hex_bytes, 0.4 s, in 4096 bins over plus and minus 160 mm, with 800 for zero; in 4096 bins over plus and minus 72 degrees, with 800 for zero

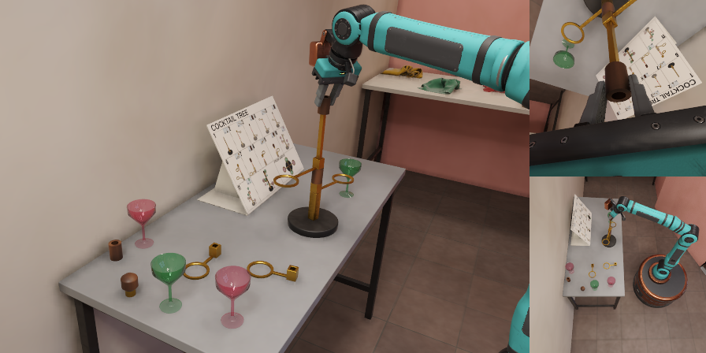R 174 323 1202, -18 91 38, -91 0 -42, 30. Camera 707, 2 42 91, 100 -4 0

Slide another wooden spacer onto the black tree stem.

8547FA8BB800800800BFC
